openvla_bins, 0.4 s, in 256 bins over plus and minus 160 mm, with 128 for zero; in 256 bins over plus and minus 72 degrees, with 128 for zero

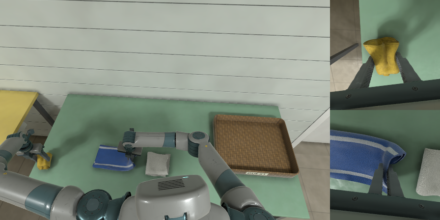R -208 290 1243, -13 55 82, 98 20 1, 10. L -741 300 1249, 2 58 82, 99 -9 5, 55. Base. Camera 1228, -2 -58 -81

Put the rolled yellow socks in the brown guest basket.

128 127 127 128 128 128 10 128 127 127 128 128 128 71 128 128 128
